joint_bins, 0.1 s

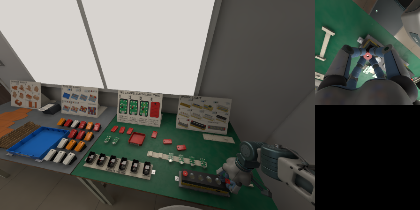R joints 82 -88 -16 142 0 54 -73, 298 -143 94, 0 0 -100, 19 98 0, 20, tips 0 -19 157, 20 0 157, 0 20 158, -19 0 158. Torso joints 521. Base. Camera 27 176 711, 81 13 -57, 15 -99 0

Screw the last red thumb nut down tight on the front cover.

126 129 126 130 129 128 172 8 128 128 128 128 128 128 128 128 128 128 128 128 128 128 128 128
